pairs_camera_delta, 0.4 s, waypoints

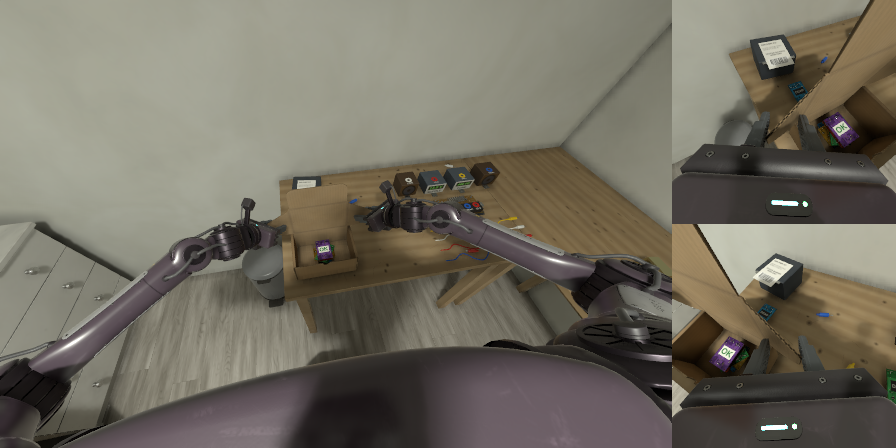R 89 -33 750, -52 -7 85, 74 -54 40, 41. L -190 6 722, 29 -18 94, 92 31 -23, 41. Base. Head -10 53. Camera 1546, 0 -60 -80

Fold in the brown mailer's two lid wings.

R: position x=-7 y=+20 z=-15 rotation rx=+0.1 ry=+7.2 rz=+9.5 grip=-14 | L: position x=+16 y=+17 z=-13 rotation rx=+0.3 ry=-7.2 rz=-9.4 grip=-14 | base forward=+0 left=+0 turn_left=+0.0
